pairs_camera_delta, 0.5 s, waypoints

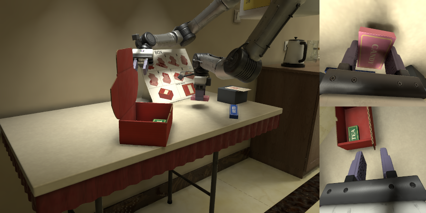R -84 -156 1087, -11 82 -56, -99 -4 12, 31. L 198 -49 1253, -1 96 27, 27 -26 93, 54. Base. Camera 338, 1 -96 -27

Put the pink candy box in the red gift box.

R: position x=+0 y=+0 z=+0 | L: position x=-89 y=-23 z=-149 rotation rx=+0.4 ry=+29.0 rz=+6.6 grip=-4
